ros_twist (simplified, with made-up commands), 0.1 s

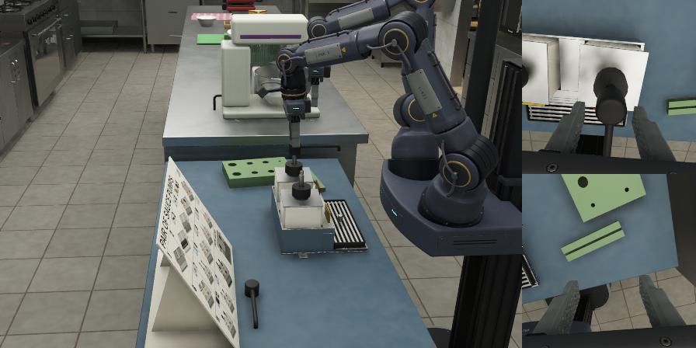R 341 -348 270, 0 0 -100, -17 -98 0, 61. L 442 -65 244, -6 0 -100, -1 -100 0, 48. Base. Camera 668 1473 820, -8 -91 -40, -100 8 1

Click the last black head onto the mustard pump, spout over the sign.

right_twist: {linear: {x: 0.000, y: 0.000, z: 0.000}, angular: {x: 0.00, y: 0.00, z: 0.00}}
right_gripper: {position: 0.061}
left_twist: {linear: {x: 0.051, y: 0.132, z: 0.032}, angular: {x: -0.01, y: -0.01, z: -0.53}}
left_gripper: {position: 0.048}
cmd_vel: {linear: {x: 0.000, y: 0.000}, angular: {z: 0.00}}
